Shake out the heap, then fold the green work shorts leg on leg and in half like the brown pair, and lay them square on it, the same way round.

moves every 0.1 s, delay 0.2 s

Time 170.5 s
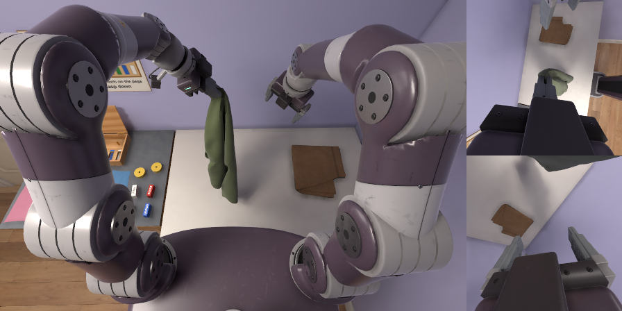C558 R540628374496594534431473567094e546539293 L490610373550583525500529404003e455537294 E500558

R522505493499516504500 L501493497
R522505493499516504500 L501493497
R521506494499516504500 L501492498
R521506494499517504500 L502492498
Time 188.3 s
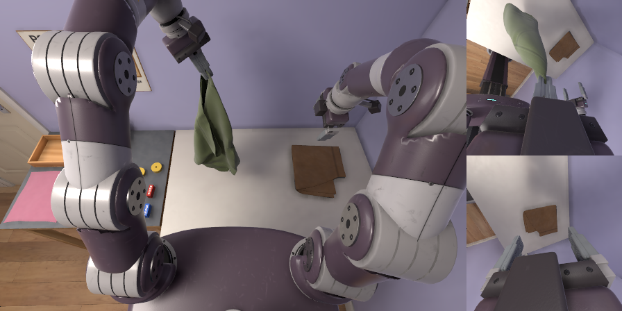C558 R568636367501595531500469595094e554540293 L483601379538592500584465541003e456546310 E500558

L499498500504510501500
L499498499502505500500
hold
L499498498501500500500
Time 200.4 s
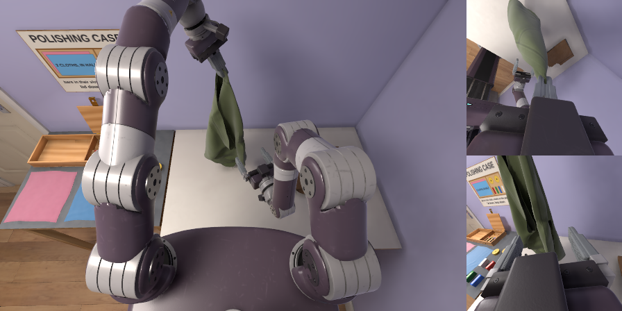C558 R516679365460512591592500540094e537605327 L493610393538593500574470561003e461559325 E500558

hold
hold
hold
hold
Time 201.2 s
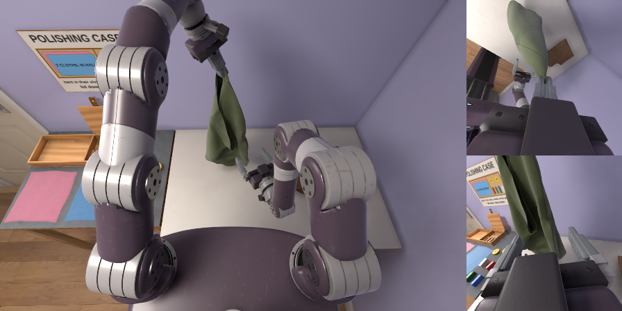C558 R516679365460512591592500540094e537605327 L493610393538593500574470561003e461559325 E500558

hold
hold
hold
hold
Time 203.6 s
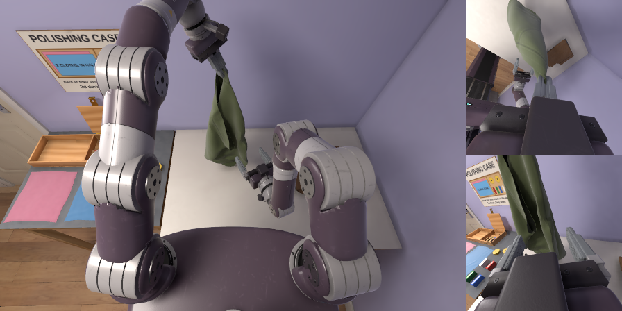C558 R514680366459512590591500541071e536605327 L493610393538593500574470561003e461559325 E500558

R477501506501495501500
R477501507501495501500
R478501508501495500500
R480501510501496500500
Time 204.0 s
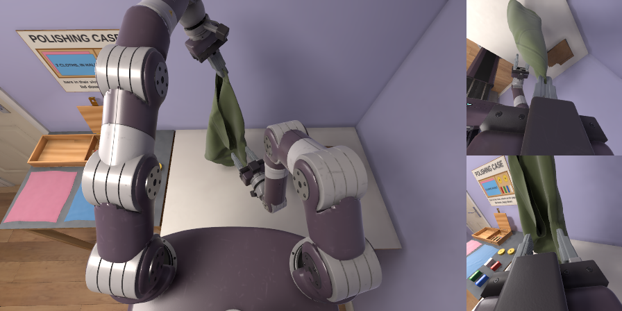C558 R504680370452510587588500548050e530606326 L493611393538593500574470561003e462559325 E500558

R483500514
R486501517
R488501519
R489501518
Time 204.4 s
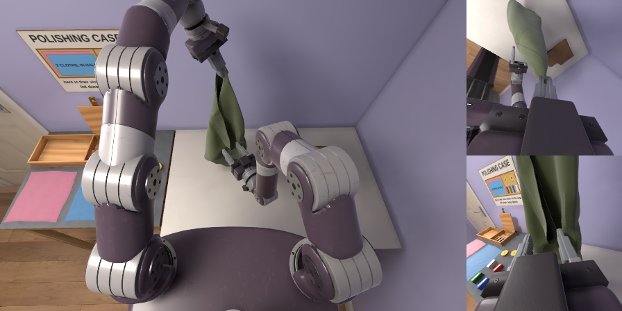C558 R496681376449508586586500551050e526607327 L493610393538593500574470561003e462559325 E500558

R491501514
R494500510
R497500504
hold
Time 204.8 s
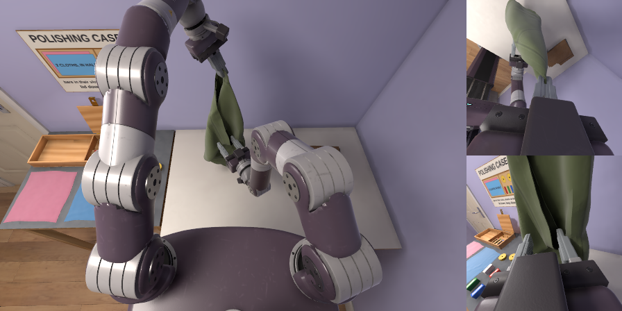C558 R492682383449509586586500551050e524608328 L493611393538593500574470561003e462559325 E500558

hold
hold
hold
R501499499
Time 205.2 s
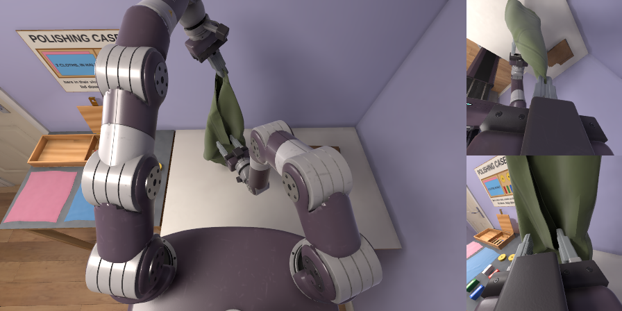C558 R492682384449509586586500551050e524608328 L493610393538593500574470561003e462559325 E500558

hold
R501499499
hold
hold
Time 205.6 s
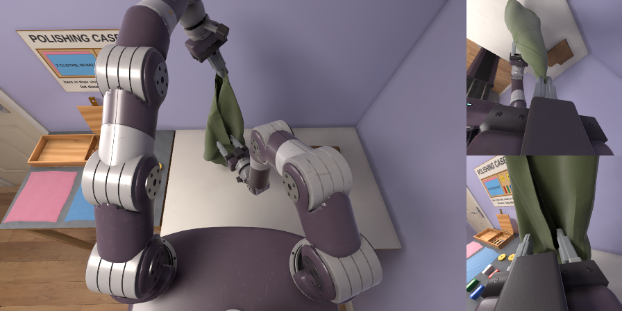C558 R492682384449509586586500551050e524608328 L493611393538593500574470561003e462559325 E500558

hold
hold
hold
hold
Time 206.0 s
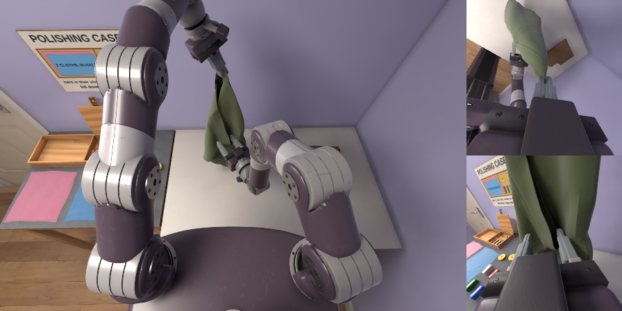C558 R492682384449509586586500551050e524608328 L493610393538593500574470561003e462559325 E500558

hold
R503499496500500500504
R505498493
R507498490
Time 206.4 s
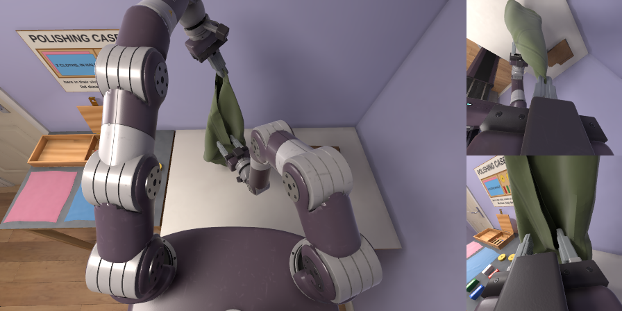C558 R493682383449509586586500551051e524608328 L493611393538593500574470561003e462559325 E500558

R509498487
R512498486
R512497488
R510498491
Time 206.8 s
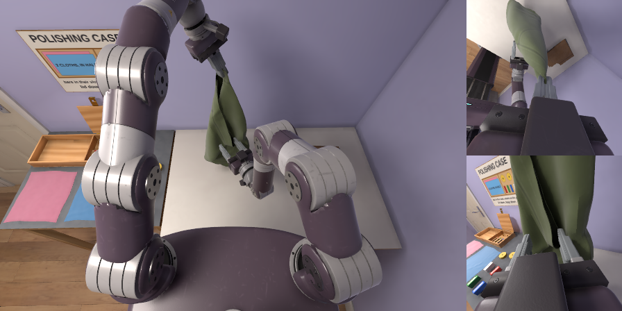C558 R496682379449509586586500551054e526607327 L493610393538593500574470561003e462559325 E500558

R507498494
R504499496
hold
R500499499
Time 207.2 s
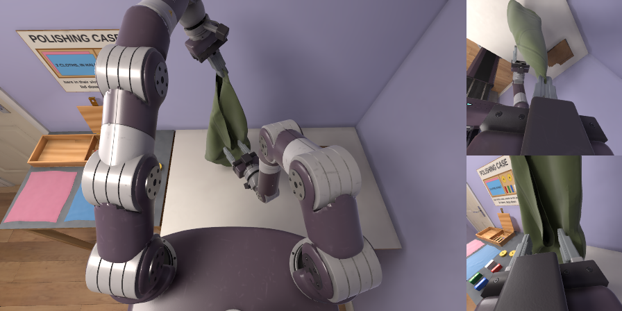C558 R500681376449509586586500551054e529607328 L493610393538593500574470561003e461559325 E500558

hold
hold
hold
hold
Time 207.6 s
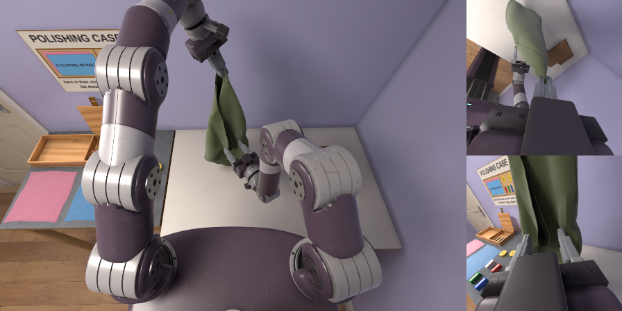C558 R500681376449509586586500551054e529607328 L493610393538593500574470561003e462559325 E500558

hold
hold
hold
hold
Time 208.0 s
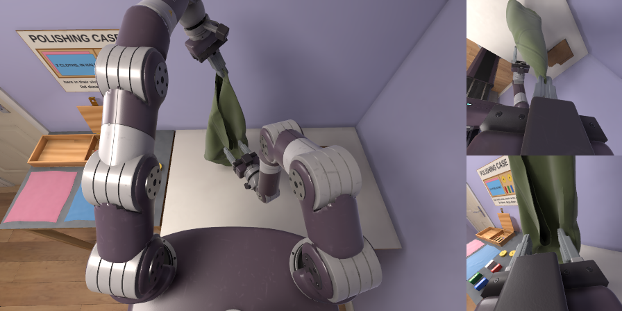C558 R500681376449509586586500551054e529607328 L493610393538593500574470561003e462559325 E500558

hold
hold
hold
hold
hold
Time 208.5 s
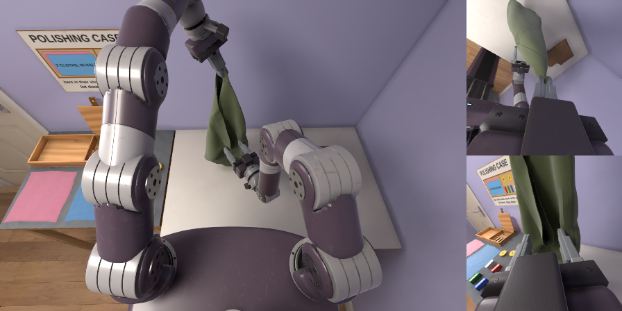C558 R500681376449509586586500551054e529607328 L493610393538593500574470561003e462559325 E500558

hold
hold
hold
hold
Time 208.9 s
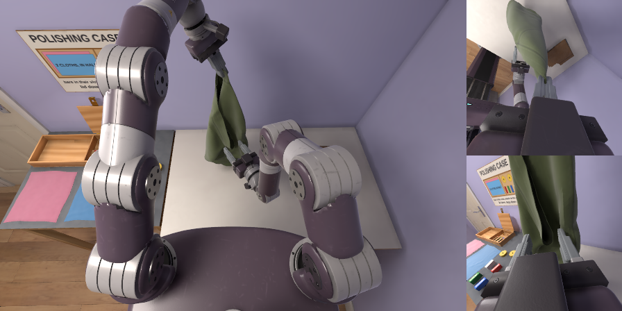C558 R500681376449509586586500551054e529607328 L493610393538593500574470561003e462559325 E500558

hold
hold
hold
hold
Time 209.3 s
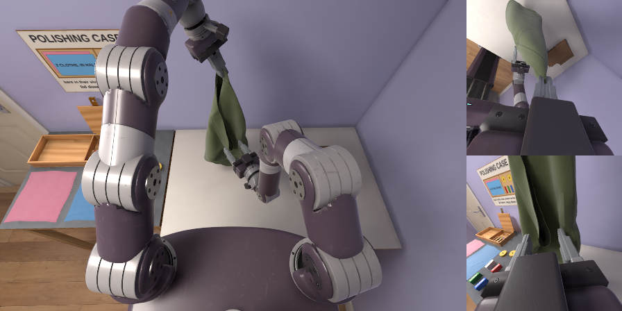C558 R500681376449509586586500551054e529607328 L493610393538593500574470561003e462559325 E500558

hold
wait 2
R499499501
R497499505
R494500509
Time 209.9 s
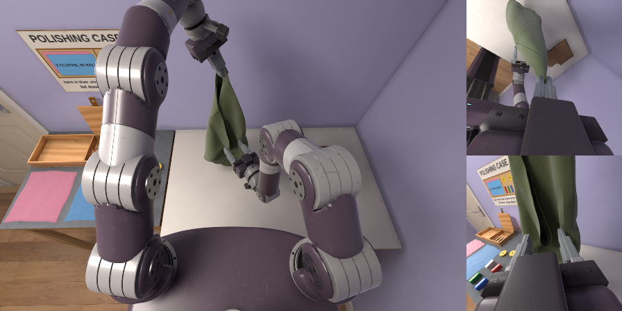C558 R500681376449509586586500551054e529607328 L493610393538593500574470561003e462559325 E500558

R493500511501500500500
R492500511
R492500511
R494499509
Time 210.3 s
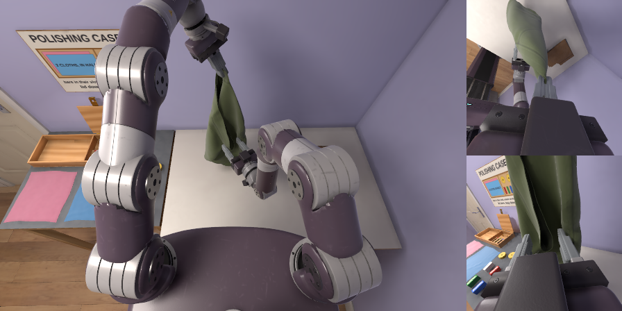C558 R497682381449508586586500551054e527608328 L493610393538593500574470561003e462559325 E500558

R497499506
R499499503
hold
hold
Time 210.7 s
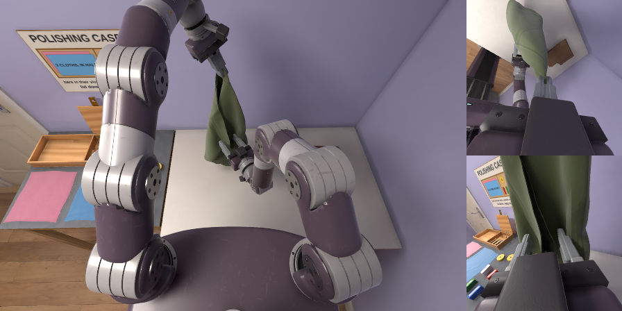C558 R495682385449508586586500551054e526608329 L493610393538593500574470561003e462559325 E500558

hold
hold
hold
R500499498500500500460
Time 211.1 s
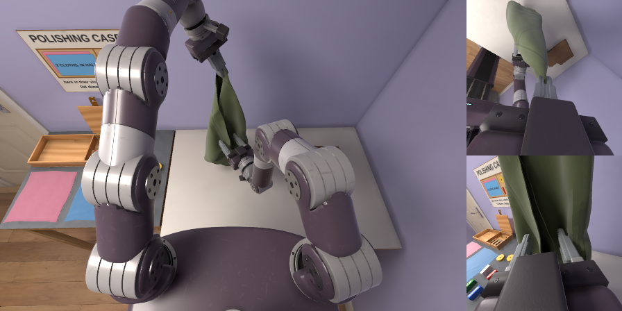C558 R495682385449508586586500551054e526608329 L493610393538593500574470561003e462559325 E500558

R500499498500500500460
R500499499500500500460
R500499499500500500490
R500499499500500500494
